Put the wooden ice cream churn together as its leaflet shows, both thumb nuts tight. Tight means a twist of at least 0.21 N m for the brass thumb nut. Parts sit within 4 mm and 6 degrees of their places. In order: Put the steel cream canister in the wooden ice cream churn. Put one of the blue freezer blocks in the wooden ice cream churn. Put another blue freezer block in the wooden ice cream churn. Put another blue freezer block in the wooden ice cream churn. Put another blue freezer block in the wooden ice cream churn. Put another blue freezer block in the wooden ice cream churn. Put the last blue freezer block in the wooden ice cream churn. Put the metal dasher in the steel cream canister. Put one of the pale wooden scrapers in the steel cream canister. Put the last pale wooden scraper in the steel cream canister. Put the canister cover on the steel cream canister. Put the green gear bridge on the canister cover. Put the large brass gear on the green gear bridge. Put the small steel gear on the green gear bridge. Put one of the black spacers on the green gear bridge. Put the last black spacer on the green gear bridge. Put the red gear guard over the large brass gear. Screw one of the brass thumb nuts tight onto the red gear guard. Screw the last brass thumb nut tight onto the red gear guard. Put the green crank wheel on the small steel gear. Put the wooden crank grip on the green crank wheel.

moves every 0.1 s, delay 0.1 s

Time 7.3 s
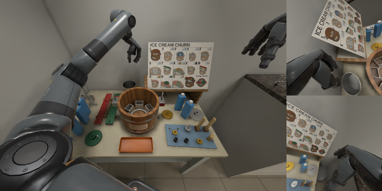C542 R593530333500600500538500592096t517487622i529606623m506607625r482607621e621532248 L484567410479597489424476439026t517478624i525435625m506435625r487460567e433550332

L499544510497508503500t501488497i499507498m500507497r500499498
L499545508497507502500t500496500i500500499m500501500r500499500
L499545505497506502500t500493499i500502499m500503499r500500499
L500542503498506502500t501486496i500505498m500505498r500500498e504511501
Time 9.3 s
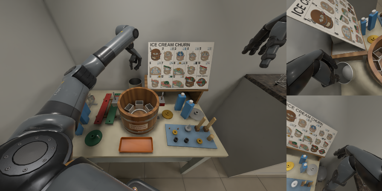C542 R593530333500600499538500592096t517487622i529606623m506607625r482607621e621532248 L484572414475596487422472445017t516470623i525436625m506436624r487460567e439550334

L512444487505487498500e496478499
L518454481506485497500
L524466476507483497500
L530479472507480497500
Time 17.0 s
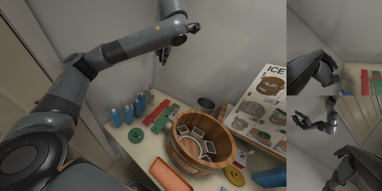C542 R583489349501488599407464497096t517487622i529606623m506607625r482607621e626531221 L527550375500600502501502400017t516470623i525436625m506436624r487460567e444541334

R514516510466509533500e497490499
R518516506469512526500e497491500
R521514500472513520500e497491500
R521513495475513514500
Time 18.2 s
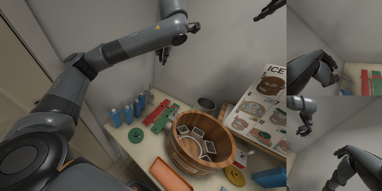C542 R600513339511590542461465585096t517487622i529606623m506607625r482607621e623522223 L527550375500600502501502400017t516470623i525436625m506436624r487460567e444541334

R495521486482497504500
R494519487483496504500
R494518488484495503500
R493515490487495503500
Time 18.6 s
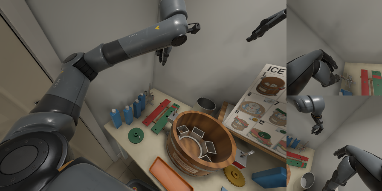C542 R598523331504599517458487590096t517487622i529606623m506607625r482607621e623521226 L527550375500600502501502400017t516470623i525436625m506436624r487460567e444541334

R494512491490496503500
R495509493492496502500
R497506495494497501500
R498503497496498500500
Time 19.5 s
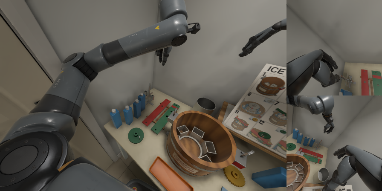C542 R595529327500600500451500587096t517487622i529606623m506607625r482607621e622522229 L527550375500600502501502400017t516470623i525436625m506436624r487460567e444541334

Rr503467498
Rr505439475
Rr504443454
Rr502467450
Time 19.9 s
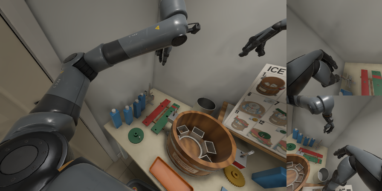C542 R595529327500600500451500587096t517487622i529606623m506607625r487549600e622522229 L527550375500600502501502400017t516470623i525436625m506436624r487460567e444541334

Rr500491471
Rr500498490
Rr500500495
R499500503500499500500t500505501i500496501m500495500
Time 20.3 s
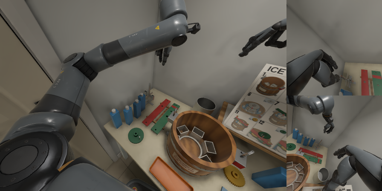C542 R595529327500600500451500587096t517487622i529606623m506607625r487540569e622522229 L527550375500600502501502400017t516470623i525436625m506436624r487460567e444541334

R498500509500496499500t500510502i499490501m500489500
R496500517499494498500t500513502i499489501m500488500
R494501523499492497500t500512501i499488500m500488500
R493504527498489495500i499488500m500488500e490496532
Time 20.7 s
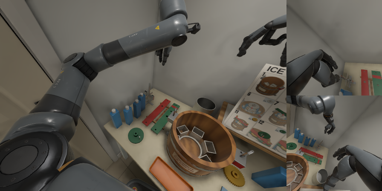C542 R593529333503600499444502583080t517498624i528594625m506595625r487540567e621521238 L527550375500600502501502400017t516470623i525436625m506436624r487460567e444541334

R493509532498486494500i499488500m500488500
R492516534498485494500i499488500m500488500
R492525533497485494500t500502498i499488500m500488500
R493531529497485494500t500508499i499488500m500488500
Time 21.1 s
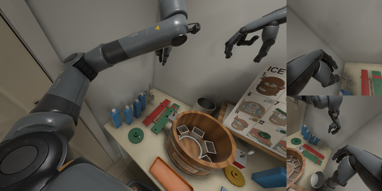C542 R591536347512599496428512568060t517503624i526579625m506580625r487540567e614522255 L527550375500600502501502400017t516470623i525436625m506436624r487460567e444541334

R494537524497486495500t500510500i499488500m500488500
R495541520497487495500t500511500i499489500m500488500e489512522
R496543517497488496500t500512500i499494500m500495500e490511518
R496545514497489496500t500511500i500496500m500495500e493516515
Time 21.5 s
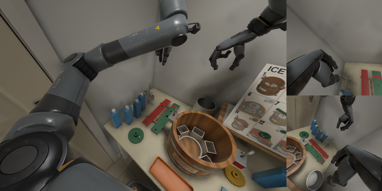C542 R588553357520598495416520551034t517516624i525565625m506566625r487540567e608527266 L527550375500600502501502400017t516470623i525436625m506436624r487460567e444541334

R497547511497490496500t500511500e495519514
R498548508497491497500t500503500i500498500e496518512
R498549507497492497500t501512497i499493498m500493497r500500498
R498549505498492497500t500504500i500500499m500500499r500499500
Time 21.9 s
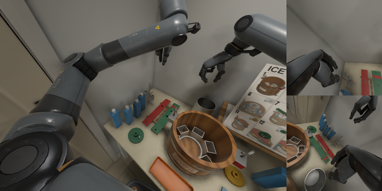C542 R587575361526596493411527537021t517525623i525562625m506563624r487540567e606535272 L527550375500600502501502400017t516470623i525436625m506436624r487460567e444541334

R498549504498493497500t500507499i500498499m500498499r500500499
R499546503498494498500t501514496i500495498m500495498r500500498
R499541501498494498500t499499500i500502501m500502501r500500501e496514507
R500533500498496498500t499497501r500500501
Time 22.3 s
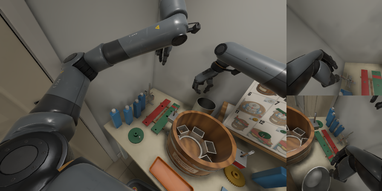C542 R587595362530595492409531527005t518537621i525558623m506559622r487540565e604543275 L527550375500600502501502400017t516470623i525436625m506436624r487460567e444541334

R499522500499498499500
R500513500500498500500
R500506500i500501500
hold
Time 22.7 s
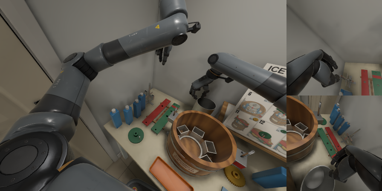C542 R587602362531595492408532524017t516530623i525564625m506564624r487540566e604546276 L527549375500600502501502400017t516470623i525436625m506436624r487460567e445541334

hold
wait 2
R501506498499501500500
R501513497
R501519498
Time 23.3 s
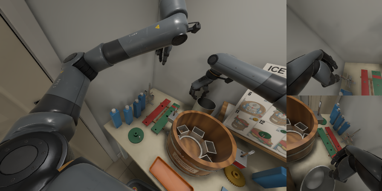C542 R587604362531595491408532524018t516530623i525564625m506564624r487540566e604548276 L527549375500600502501502400017t516470623i525436625m506436624r487460567e445541334

R501521499
R500517500
R499511500
R500506500
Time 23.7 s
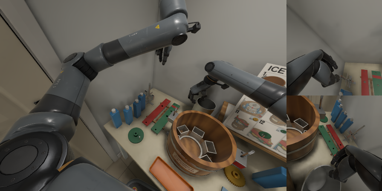C542 R587612361531595491408532524018t516530623i525564625m506564624r487540566e604551276 L527549375500600502501502400017t516470623i525436625m506436624r487460567e444541334

hold
hold
Rt500502500i500497500m500498500
Rt500504500i500495500m500496500
Rm500496500
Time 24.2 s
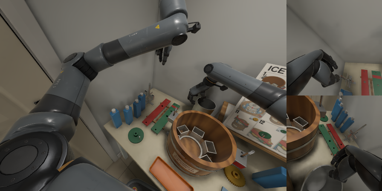C542 R587613361531595491408532524016t516530623i525563625m506563624r487540566e604551276 L527549375500600502501502400017t516470623i525436625m506436624r487460567e445541334

Rt500504500i500495500m500496500
Rt500504500i500495500m500496500
Ri500495500m500496500
Rt500504500i499494500m500495500
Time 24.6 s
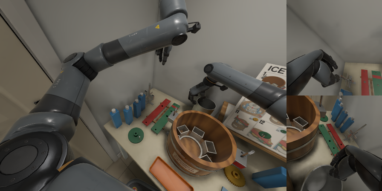C542 R587612361531595491408532524006t517535623i524557625m506558624r487540566e604551276 L527549375500600502501502400017t516470623i525436625m506436624r487460567e445541334

Rt500504500m500495500
Rt500504500i500500499m500495500
R500500499t501500500i500497499m500499500
Rt502513495i499490497m500495497r500500499
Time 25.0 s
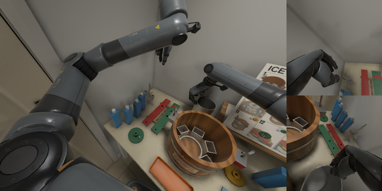C542 R587612361531595491408532524000t516538624i524555625m506553625r487540566e604551276 L527549375500600502501502400017t516470623i525436625m506436624r487460567e445541334

Rt504526488i499484494m500489493r500500497
hold
Ri499484493m500488493r500500497
Rm500489494r500500497
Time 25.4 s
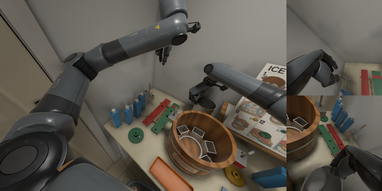C542 R587612361531595491408532524000t517540623i524552625m506553624r487540564e604551276 L527549375500600502501502400017t516470623i525436625m506436624r487460567e445541334

Ri499485494r500500497
R500499500r500500497
R500493500
R500485500t503525489r500501497
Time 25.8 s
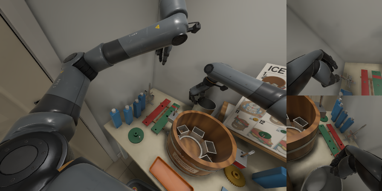C542 R587612361531595491408532524000t517540623i524552625m506552624r487540560e604551276 L527549375500600502501502400017t516470623i525436625m506436624r487460567e445541334

R500473500t504529486i499483492m500487493e500485499
R499463500500502499500t505532483i499482491m500485491r500501498e499481501
R499454499500503499500t506535480i498480490m500484490r500501498e499479500
R499449499500503499500r500501499e498478498
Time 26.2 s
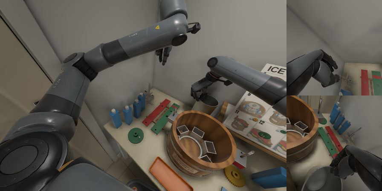C542 R587600361530595491409532526000t516540623i524551625m506552624r487541558e604545275 L527550375500600502501502400017t516470623i525436625m506436624r487460567e444541334

R499446499500503500500r500501499e496477500
R499447498499504500500e494477499
R497447494500505500500e497477498
R494449490500506499500e499478495
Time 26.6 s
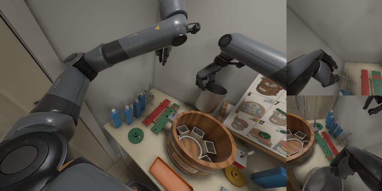C542 R587578361529595489410531531000t516540623i524551625m506552624r486542557e603535274 L527550375500600502501502400017t516470623i525436625m506436624r487460567e444541334

R489455483500507499500e505480488
R485462477500509500500e511483482
R481476471499511500500e516487476
R478488465499512500500e520492471
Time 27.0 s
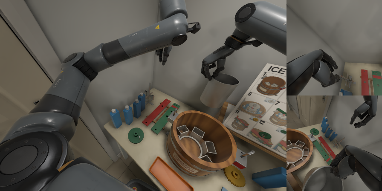C542 R582560353527595487415530542000t516540623i524551625m506552624r486542556e608527266 L527550375500600502501502400017t516470623i525436625m506436624r487460567e444541334

R476495462499513500500e519492469
R475498460499514500500
R474498460499513500500
R474498461499513500500
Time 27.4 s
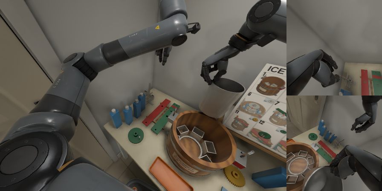C542 R571558335524595481425530558000t516540623i524551625m506552624r486542556e616525252 L527550375500600502501502400017t516470623i525436625m506436624r487460567e444541334

R475500463499513500500
R478504467499511499500e505492479
R483514474498509499500
R487527481498508499500
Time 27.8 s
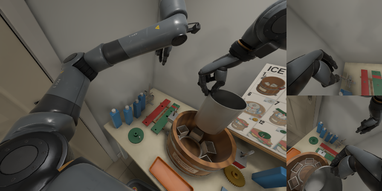C542 R561560320521595477437531571000t515540623i524551625m506552624r486542556e620522243 L527550375500600502501502400017t516470623i525436625m506436624r487460567e444541334

R492539489499507500500
R496546494499505500500
R498546497499503499500t508535481
R499542499499502499500e503511503
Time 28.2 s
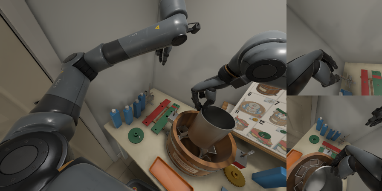C542 R558581315518595474444532576000t516540623i524551625m506552624r486542556e622528241 L527550375500600502501502400017t516470623i525436625m506436624r487460567e444541334

R499531500499502500500e502508503
R499519500e501506503
R500509500
hold
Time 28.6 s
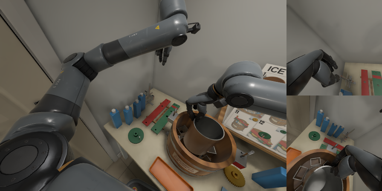C542 R558591315517595473445532577000t516540623i524551625m506552624r486542556e623531242 L527550375500600502501502400017t516470623i525436625m506436624r487460567e444541334

hold
hold
hold
R498505498501500499500
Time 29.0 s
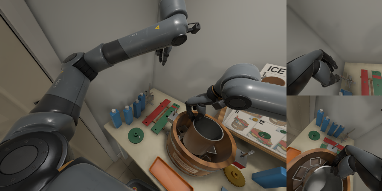C542 R558591315517595473445532577000t516540623i524551625m506552624r486542556e623531242 L527550375500600502501502400017t516470623i525436625m506436624r487460567e444541334

R497513497503500499500
R500520496504500500500
R502522495503500501500
R502520496
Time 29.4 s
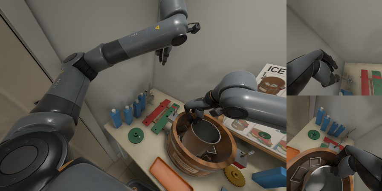C542 R558598314517596478445528579000t516540623i524551625m506552624r486542556e625534239 L527550375500600502501502400017t516470623i525436625m506436624r487460567e444541334

R500515498500500500500
R499507500
hold
R500499500
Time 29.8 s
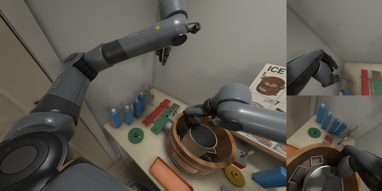C542 R558604313516596479445527579000t516540623i524551625m506552624r486542556e625537239 L527550375500600502501502400017t516470623i525436625m506436624r487460567e444541334

hold
hold
R500501500500500500500
R500505500501500500500
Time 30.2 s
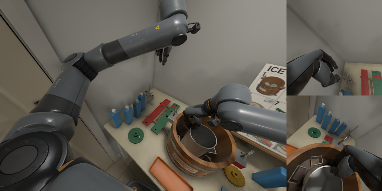C542 R558604313516596479445526579000t516540623i524551625m506552624r486542556e625537239 L527550375500600502501502400017t516470623i525436625m506436624r487460567e444541334

R500506499502500500500
R499506500502500501500
R498505501503500502500
R498503502504499502500
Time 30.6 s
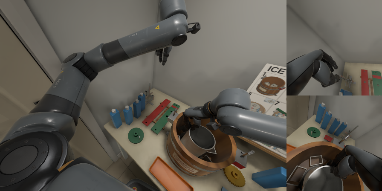C542 R558607314514597482445523580000t516540623i524551625m506552624r486542556e626539238 L527550375500600502501502400017t516470623i525436625m506436624r487460567e444541334

R498503502504499502500
R498503501503500502500
hold
hold
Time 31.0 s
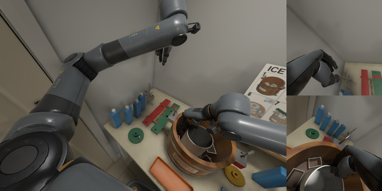C542 R557609315511599488443516581000t516540623i524551625m506552623r486542556e626540236 L527550375500600502501502400017t516470623i525436625m506436624r487460567e444541334

R500500500500500500500
hold
R500498500
hold
R500499500
hold
R499500499t507530485i499483492m500487493
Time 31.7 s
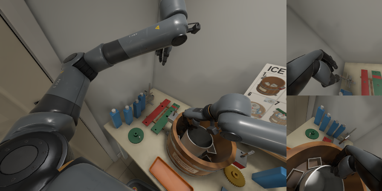C542 R557609315511599488443516581000t516540623i524551625m506552623r486542556e626540236 L527550375500600502501502400017t516470623i525436625m506436624r487460567e444541334

Rt503513495i499493497m500494497
Rt500499500i500501500m500501500
Rt500499500i500501500
Rt500499500i500502500m500502500
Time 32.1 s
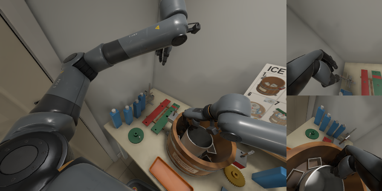C542 R557609315511599488443516581000t516538623i524553625m506553624r486542556e626540236 L527550375500600502501502400017t516470623i525436625m506436624r487460567e444541334

Rt500499500i500502500m500502500
Rt500496500i500505500m500504500
Rt501493500i501508499m500507500r500499505
Rt501495500m500505500
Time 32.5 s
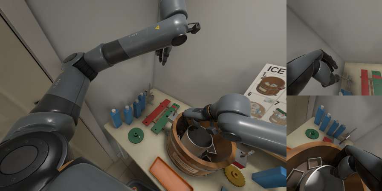C542 R557609314511599488443516581006t516535623i524557625m506557624r487542557e626540236 L527550375500600502501502400017t516470623i525436625m506436624r487460567e444541334

Ri500504500m500503501r500500506
R500499500m500501501r500499505
R501493500m500502501r500499505
R501484501501500501500m500501500
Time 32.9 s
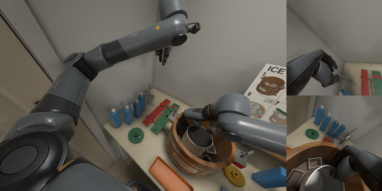C542 R557608314511599488443516581013t517532623i525561625m506561625r487541565e626540236 L527550375500600502501502400017t516470623i525436625m506436624r487460567e444541334

R503470504502501501500
R507458507502502501500
R517457518503503502500
R527462531503503503500
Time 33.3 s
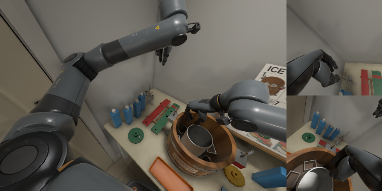C542 R561592319509599492445512583013t517532623i525561625m506561624r487541566e626534233 L527550375500600502501502400017t516470623i525436625m506436624r487460567e445541335

R536472542504504504500
R541483547505504504500e498500512
R540491546504504504500e497502517
R537496543504503503500
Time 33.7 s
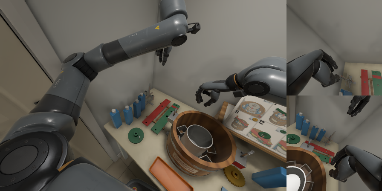C542 R577583339502600497450504586013t517532623i525561625m506561624r487541566e625534238 L527550375500600502501502400017t516470623i525436625m506436624r487460567e444541334

R528501532504503502500
R518504519
R508503509
R502501503501500500500
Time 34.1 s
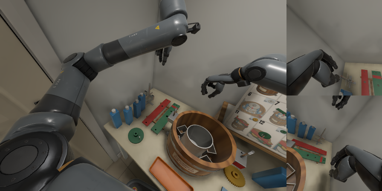C542 R586584349500600500452500588013t517532623i525561625m506561624r487541566e624537243 L527550375500600502501502400017t516470623i525436625m506436624r487460567e444541334

R500500500
hold
hold
R500497500 L500497500
R499492500e500490500 L500492500e500492500
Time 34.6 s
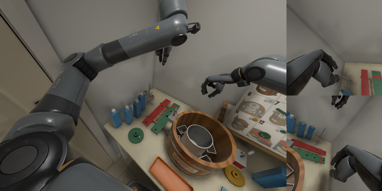C542 R586584349499600500452499588013t517532623i525561625m506561624r487541566e624537243 L527550375500600502501502400017t516470623i525436625m506436624r487460567e445541334

R499485500e500483500 L500485500e500485500
R500479499e500479500 L500480499e500480500
R500476499e500478500 L499476499e501477500
R500472500e500476500 L500472500e501475500
